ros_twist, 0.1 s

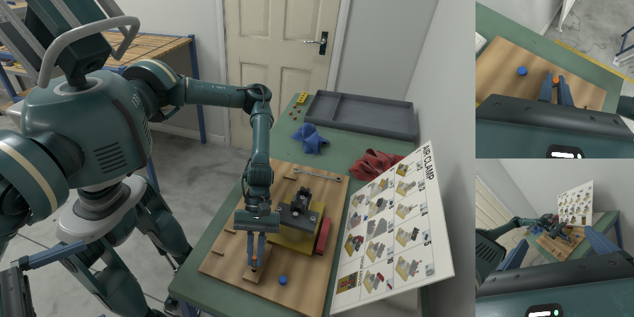R 293 -302 1149, 57 82 -7, 77 -57 -30, 110. L 459 -28 915, 18 -65 -74, -97 -25 -1, 11. Base. Camera 600 -424 1542, -33 73 -60, 92 39 -3

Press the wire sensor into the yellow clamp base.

right_twist: {linear: {x: 0.000, y: 0.000, z: 0.000}, angular: {x: 0.00, y: 0.00, z: 0.00}}
right_gripper: {position: 0.110}
left_twist: {linear: {x: 0.023, y: 0.099, z: 0.161}, angular: {x: 0.00, y: 0.00, z: 0.00}}
left_gripper: {position: 0.000}
cmd_vel: {linear: {x: 0.000, y: 0.000}, angular: {z: 0.00}}
